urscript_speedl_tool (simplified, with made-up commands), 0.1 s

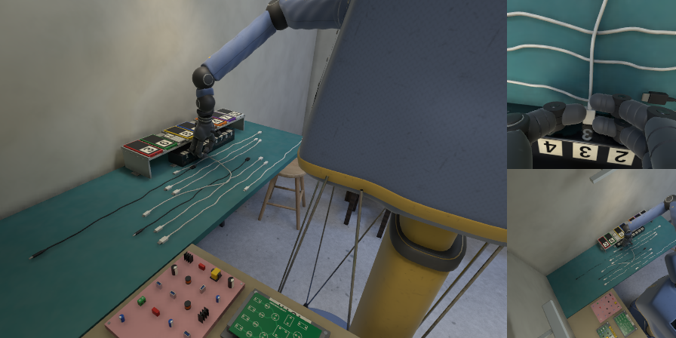R -203 598 1175, -9 98 15, -52 8 -85, 5, tips 0 -18 160, 15 7 162, -15 12 162. Base. Camera 629, 3 49 87, 100 -5 0

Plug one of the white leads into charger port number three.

speedl(in_tool([0.000, 0.000, 0.000, 0.00, 0.00, 0.00]), a=5)
rq_move(255)
set_thumb([0.000, -0.120, 0.060])
set_index([0.000, 0.150, 0.050])
set_middle([0.000, 0.130, 0.040])
set_base([0.000, 0.000, 0.00])
